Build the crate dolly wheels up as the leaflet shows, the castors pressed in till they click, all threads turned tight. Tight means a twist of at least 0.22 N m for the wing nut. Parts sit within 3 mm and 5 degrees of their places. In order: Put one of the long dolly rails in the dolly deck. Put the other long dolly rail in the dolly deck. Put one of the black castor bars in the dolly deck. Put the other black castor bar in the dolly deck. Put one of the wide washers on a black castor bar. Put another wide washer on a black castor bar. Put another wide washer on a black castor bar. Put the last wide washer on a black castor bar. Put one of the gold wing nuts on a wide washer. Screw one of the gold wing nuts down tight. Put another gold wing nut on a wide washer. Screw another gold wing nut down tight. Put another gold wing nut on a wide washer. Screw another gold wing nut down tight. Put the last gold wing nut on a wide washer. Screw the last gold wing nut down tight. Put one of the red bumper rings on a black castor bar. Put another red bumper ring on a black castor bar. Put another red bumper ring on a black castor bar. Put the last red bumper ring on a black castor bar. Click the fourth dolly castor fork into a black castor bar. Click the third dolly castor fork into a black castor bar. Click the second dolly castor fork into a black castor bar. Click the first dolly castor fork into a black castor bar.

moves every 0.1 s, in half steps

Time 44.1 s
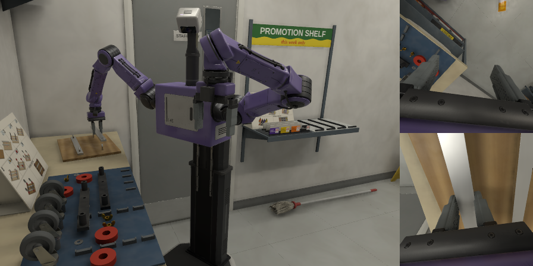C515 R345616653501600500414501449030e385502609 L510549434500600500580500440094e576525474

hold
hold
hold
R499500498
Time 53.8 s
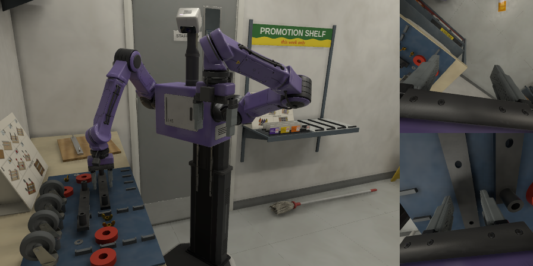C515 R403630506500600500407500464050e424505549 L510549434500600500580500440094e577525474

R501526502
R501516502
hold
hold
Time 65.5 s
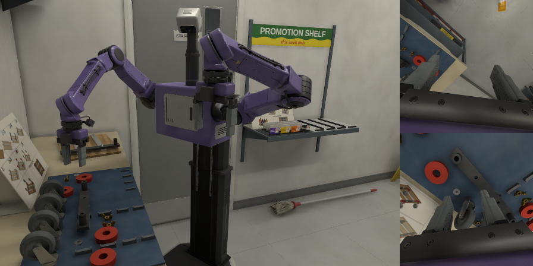C515 R388598484499600496599500487051e403505560 L510549434500600500580500440094e577525474

R561562407497426500500
R544554436497448500500
R524534466497470500500
R508512488
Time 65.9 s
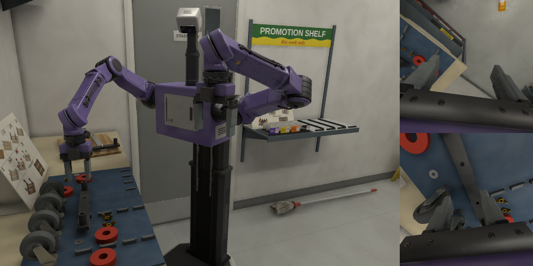C515 R396606472501600495598500520051e403515551 L510549433500600500580500440094e577525474

hold
R501500502500500500500
R500500500
hold
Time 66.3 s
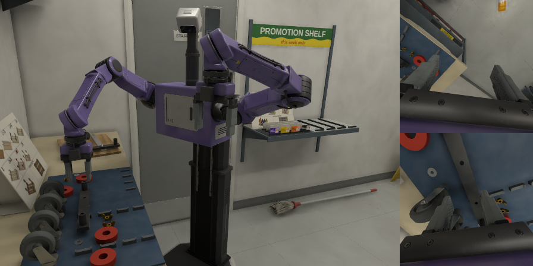C515 R396606472501600495598500521051e403516550 L510549434500600500580500440094e577525474

hold
hold
hold
hold
R498500501
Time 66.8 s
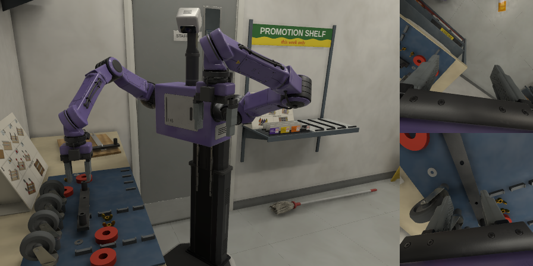C515 R396606472501600495598500521051e403516550 L510549434500600500580500440094e577525474

hold
hold
R507532492500484500500
R511562486500472500500e488548479
R513574484500470500500
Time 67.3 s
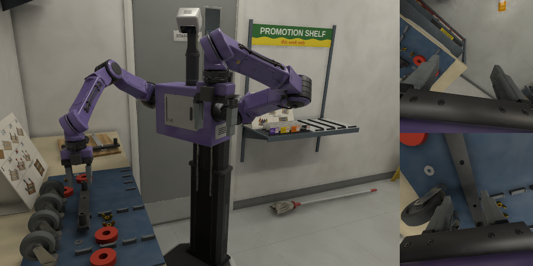C515 R397612471502600495596500530051e403518549 L510549434500600500580500440094e577525474

R507564487500480500500
R502538493
hold
R501504502497498500500
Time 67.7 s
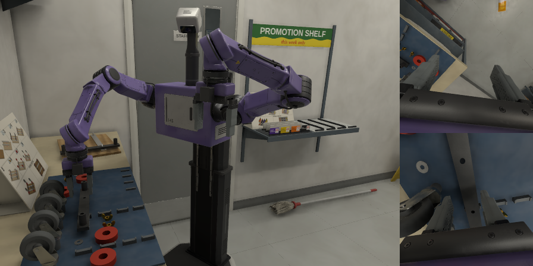C515 R398618469502600495593500536051e402524546 L510549434500600500580500440094e577525474

hold
hold
R499500498500500500500
hold
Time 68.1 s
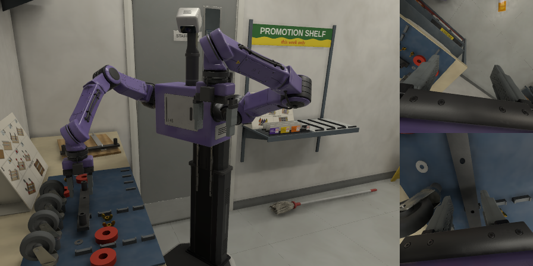C515 R398618469502600494593500536051e402524547 L510549434500600500580500440094e577525474

hold
hold
R503510503
R505524503
R507540502
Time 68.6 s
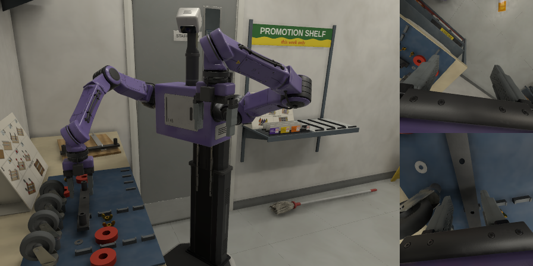C515 R398619469502600495593500536051e402525546 L510549434500600500580500440094e577525474

R506550501
R503550497
R503548497
R503536497
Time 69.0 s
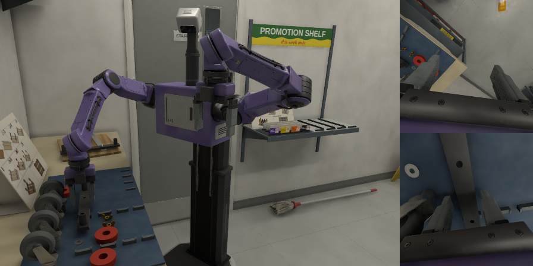C515 R399626469502600495593500536051e402529544 L510549434500600500580500440094e577525474

R502528499
hold
R500508500
hold
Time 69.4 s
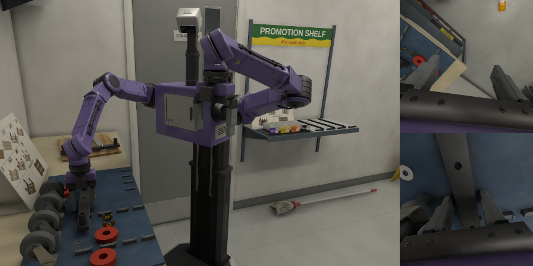C515 R399630469502600495593500536051e402531543 L510549434500600500580500440094e577525474

R500502500500500500460
R500500500500500500460
R500500500500500500460
R500500500500500500490
R500500500500500500490
R500500500500500500490
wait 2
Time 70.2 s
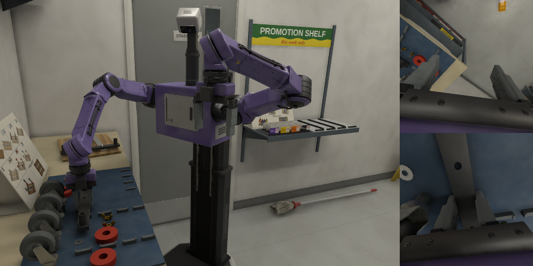C515 R399631469502600495593500536034e402531543 L510549434500600500580500440094e577525474

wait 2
R500484503
R498464504500504500500
R497432505500512500500
R498402507500522500500
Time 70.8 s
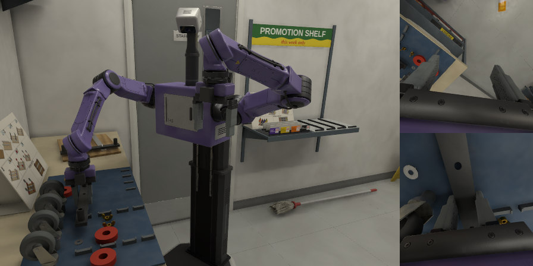C515 R399625469502600495594500533034e402528544 L510549433500600500580500440094e577525474

R498370510500534500500
R494352512500544500500
R493352513500548500500
R491366518502546499500
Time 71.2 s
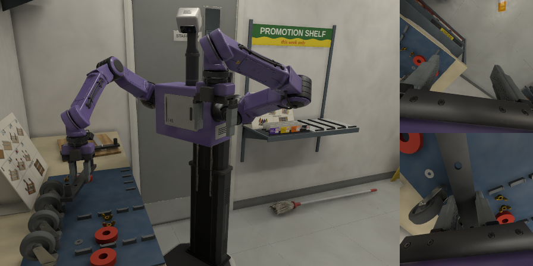C515 R398603471501600494599500510034e405515550 L510549434500600500580500440094e577525474

R490396523502540499500
R487426531502532499500e503454536
R479456548501532502500e496458542
R470476568501536502500e490456552
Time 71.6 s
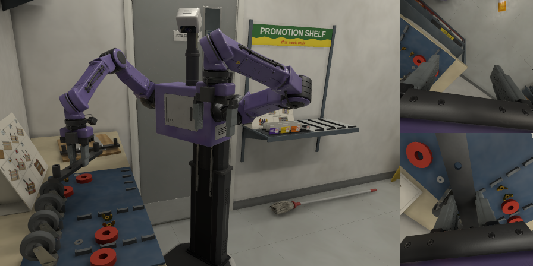C515 R396592476500600495600500491034e406506555 L510549434500600500580500440094e577525474

R457490596501546502500e492446566
R446494621500556500500e494440579
R438496640502568499500
R434496651502576499500
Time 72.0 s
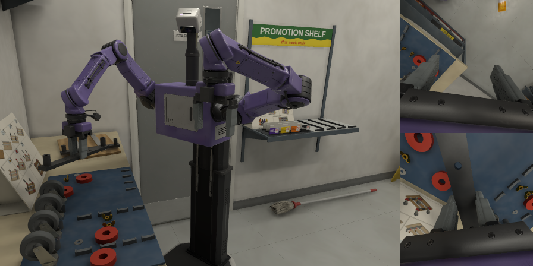C515 R387592495498600495592500460034e405497567 L510549434500600500580500440094e577525474

R432496655502580499500
R434496656502582499500
R434496654502584499500
R437498651503584497500
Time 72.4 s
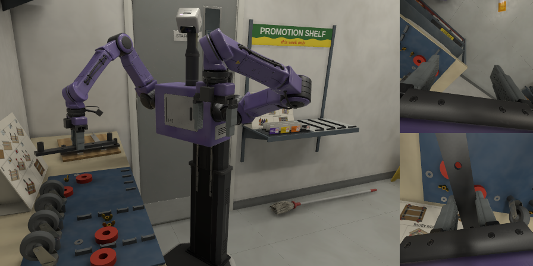C515 R376592519497600496565499424034e408489581 L510549434500600500580500440094e576525474

R437498648502586499500
R439498647502584499500
R439496644502586499500
R441496643502584499500e519484546
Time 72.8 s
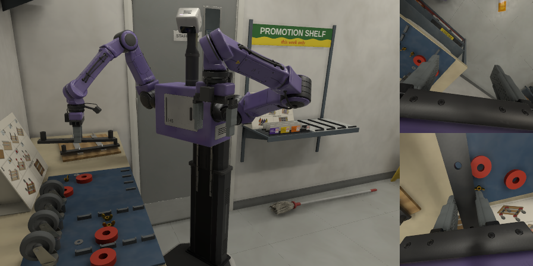C515 R366592542497600498523499403034e412485591 L510549434500600500580500440094e577525474

R442496642502586499500e516488539
R444496641503584500500e517490527
R444498641503584500500e516494513
R444496641503584500500e515496493
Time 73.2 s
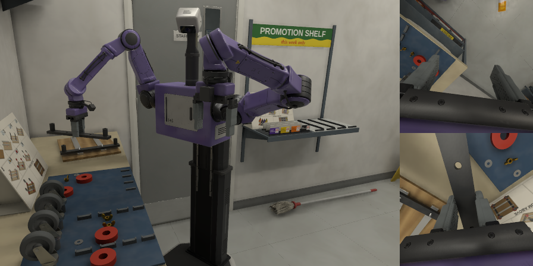C515 R358592564497600500477500403034e414483597 L510549434500600500580500440094e577525474

R444496641502586499500e511500473
R444496641502586499500e504506453
R444496641501584502500e491514441
R444494641501584502500e477522436
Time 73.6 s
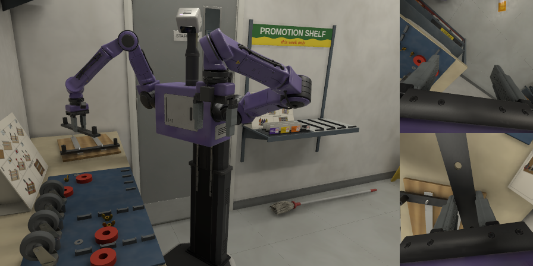C515 R349592586500600501435500424034e414484592 L510549434500600500580500440094e577525474

R442494642501584502500e460526450
R441492643501584502500
R440494646501584502500
R440494649501584502500
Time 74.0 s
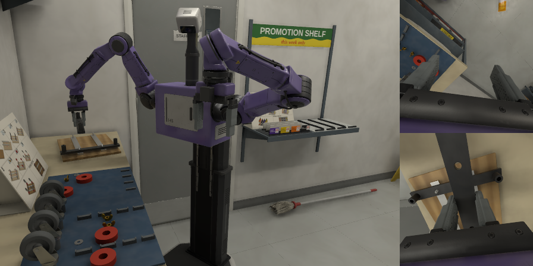C515 R341592605500600500410500457034e407488588 L510549434500600500580500440094e577525474

R443496652501584502500
R442496655503584500500
R442496657503584500500
R442496660503582500500
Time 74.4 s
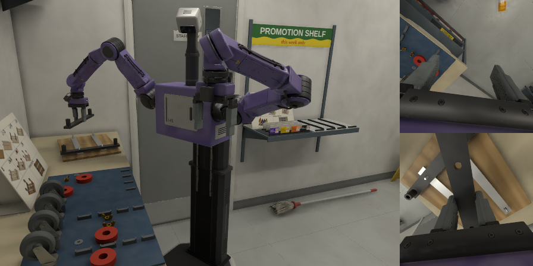C515 R331592632501600500400501508034e395493595 L510549434500600500580500440094e577525474

R441496663501580502500
R443496662501578502500
R444496656501572502500
R448496645501564502500
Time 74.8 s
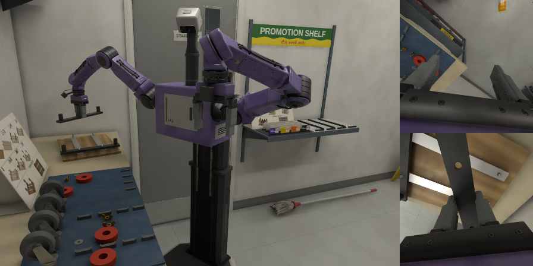C515 R322592654501600499411501545034e384503608 L510549434500600500580500440094e577525474

R456496623503552500500
R465498600504542502500
R475514571503532503500
R484528547501526502500
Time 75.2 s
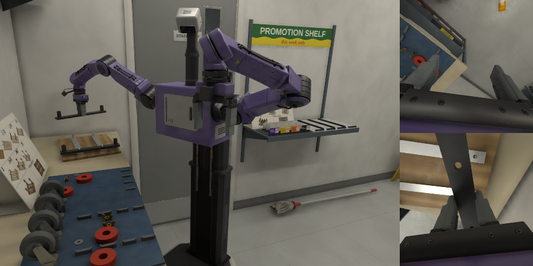C515 R316593672501600500425501567034e378514620 L510549434500600500580500440094e577525474

R492526525501518502500
hold
hold
hold
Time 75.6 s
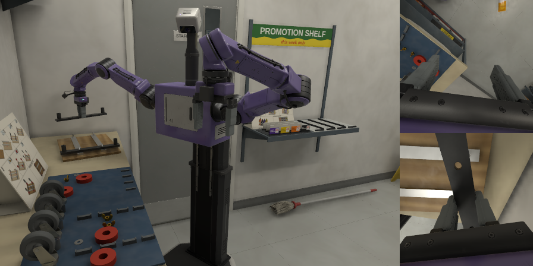C515 R315596675500600500431500572034e377518623 L510549434500600500580500440094e577525474

hold
hold
hold
R502496499
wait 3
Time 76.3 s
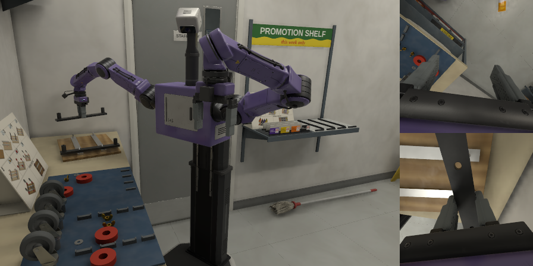C515 R315596675500600500431500572034e377518623 L510549434500600500580500440094e577525474

hold
R500536500500512500500
R498574504500526500500
R499604506500534500500
R499606506500534500500
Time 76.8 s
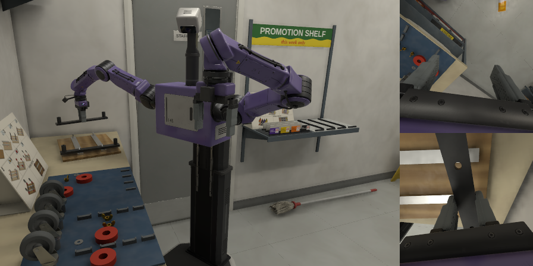C515 R315605675501600500439500579034e375522624 L510549434500600500580500440094e577525474

R500588503498526501500
R503562500498518501500
R502534499501510502500
hold
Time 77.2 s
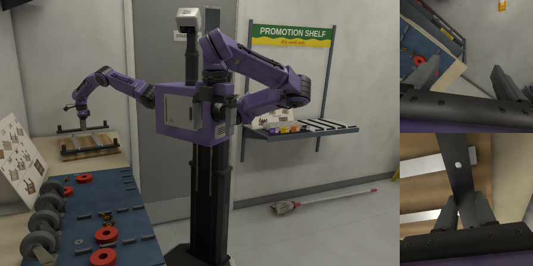C515 R314617676500600500448501586034e373528626 L510549434500600500580500440094e577525474

R502502499
hold
hold
hold
R497504497
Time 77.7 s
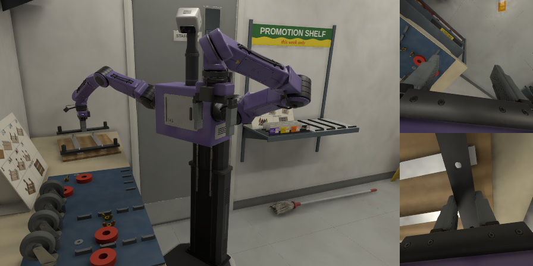C515 R315619676500600500450500586034e373529625 L510549434500600500580500440094e577525474

R493512495
R493518495
R495518497
R499516498
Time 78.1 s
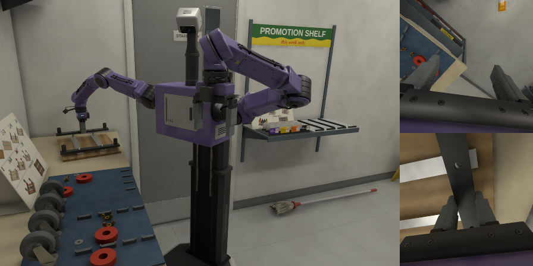C515 R314621675500600501449500586034e372531626 L510549434500600500580500440094e577525474

R502514499
R502508499498500501500
hold
hold
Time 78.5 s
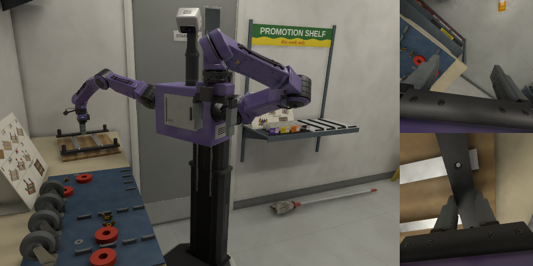C515 R314624675500600500449500586034e372532627 L510549434500600500580500440094e577525474

hold
R502502499
R502508499
R502510499
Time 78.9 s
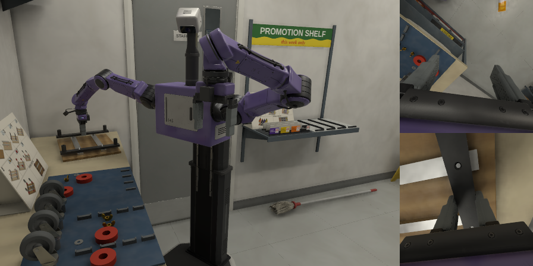C515 R313625675500600500449500586034e372532627 L510549434500600500580500440094e577525474

R500510500
R500508500
R503506500
hold
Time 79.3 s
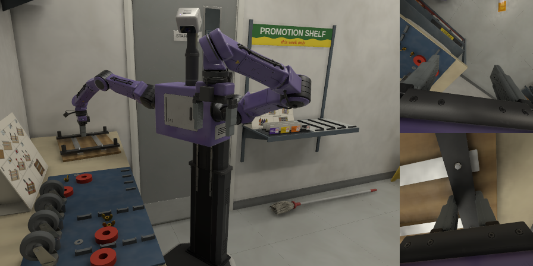C515 R313627675500600500449500586034e372534627 L510549434500600500580500440094e577525474

R502498499
hold
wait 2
R500500500
R500504500
